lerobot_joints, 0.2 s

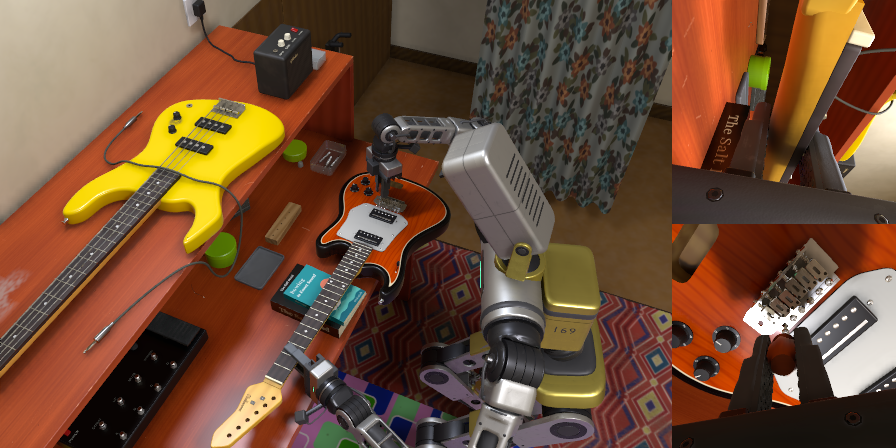R joints 47 79 -29 112 -88 107 -7, 362 -386 110, 2 5 -100, -60 80 3, 17. L joints 17 51 -34 114 -136 6 94, 518 145 85, 78 -63 -1, -3 -5 100, 22. Torso joints 221. Base. Camera 263 916 1368, 12 -67 -73, -99 -15 -3
{"right_j1.pos": 46.6, "right_j2.pos": 78.6, "right_j3.pos": -29.0, "right_j4.pos": 112.4, "right_j5.pos": -88.4, "right_j6.pos": 107.3, "right_j7.pos": -6.7, "right_grip.pos": 16, "left_j1.pos": 17.4, "left_j2.pos": 51.1, "left_j3.pos": -33.7, "left_j4.pos": 114.0, "left_j5.pos": -135.8, "left_j6.pos": 6.2, "left_j7.pos": 94.4, "left_grip.pos": 20, "t1.pos": 221.4, "forward.pos": 0.0, "left.pos": 0.0, "turn_left.pos": 0.0}

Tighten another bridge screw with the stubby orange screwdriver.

{"right_j1.pos": 46.8, "right_j2.pos": 77.9, "right_j3.pos": -28.9, "right_j4.pos": 111.6, "right_j5.pos": -88.9, "right_j6.pos": 107.8, "right_j7.pos": -36.2, "right_grip.pos": 9, "left_j1.pos": 17.3, "left_j2.pos": 51.0, "left_j3.pos": -34.1, "left_j4.pos": 113.5, "left_j5.pos": -135.8, "left_j6.pos": 5.5, "left_j7.pos": 94.3, "left_grip.pos": 0, "t1.pos": 221.2, "forward.pos": -0.2, "left.pos": 0.0, "turn_left.pos": 0.0}
